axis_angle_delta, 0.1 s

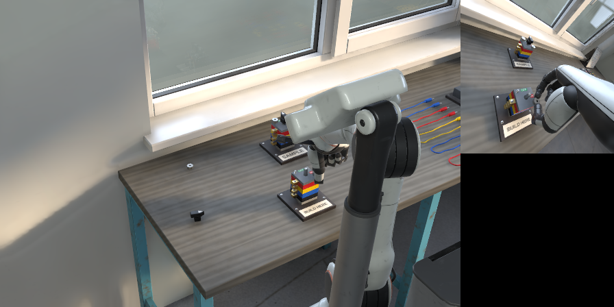R 497 -238 97, 2 -4 -100, 72 -69 4, 2, tips 19 49 155, 29 82 158, 9 63 98, -14 59 89, -30 58 79. Base. Camera -514 642 1128, 70 -41 -59, -50 -86 0

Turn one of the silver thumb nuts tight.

position: 0.0 0.0 0.0; rotation: -0.49 -0.86 0.13 0.1; gripper: 0.0; thumb: 1.0 1.0 -0.4; index: -0.2 -1.0 -0.5; middle: 0.0 0.0 0.0; ring: 0.0 0.0 0.0; little: 0.0 0.0 0.0
base: 0.0 0.0 0.0
